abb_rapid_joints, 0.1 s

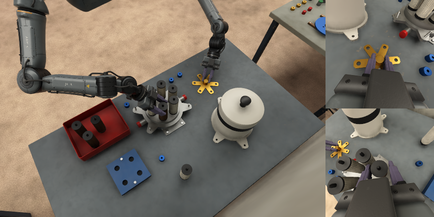R joints 37 38 -53 103 -42 -33 66, 552 -73 157, 52 48 -71, 68 -73 0, 50. L joints 16 48 -37 77 -39 14 26, 516 266 30, 44 -69 -57, -84 -54 0, 25. Torso joints 484. Base. Camera 913 -360 994, -38 30 -88, 63 78 -1
T_ROB_R: MoveAbsJ [36.7,38.5,-53.2,102.7,-41.7,-32.9,66.3], vmax, fine, tool0;
T_ROB_R: g_MoveTo 50.4;
T_ROB_L: MoveAbsJ [16.2,48.3,-36.9,77.1,-38.9,14.0,25.9], vmax, fine, tool0;
T_ROB_L: g_MoveTo 24.8;
Set_torso [483.7];
Set_base [0.0,0.0,0.0];

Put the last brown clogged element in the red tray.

T_ROB_R: MoveAbsJ [36.6,38.6,-53.1,102.8,-41.7,-32.9,66.3], vmax, fine, tool0;
T_ROB_R: g_MoveTo 10.4;
T_ROB_L: MoveAbsJ [16.2,48.2,-37.0,77.0,-39.0,13.9,25.9], vmax, fine, tool0;
T_ROB_L: g_MoveTo 0.0;
